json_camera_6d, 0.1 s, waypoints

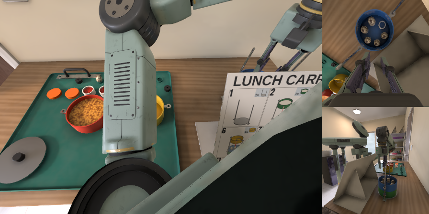R 287 -92 378, 0 56 83, 71 58 -40, 28. Base. Head -33 55. Camera 437, 0 -57 -82
{"arm": {"position": [0.287, -0.092, 0.378], "rotation": [0.704, -0.588, 0.399, 0.710, 0.580, -0.400], "gripper": 0.028}, "base": [0.000, 0.000, 0.000], "head": [-0.576, 0.958]}

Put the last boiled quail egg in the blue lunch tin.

{"arm": {"position": [0.254, -0.101, 0.342], "rotation": [0.665, -0.621, 0.416, 0.747, 0.555, -0.366], "gripper": 0.033}, "base": [0.000, 0.000, 0.000], "head": [-0.572, 0.957]}
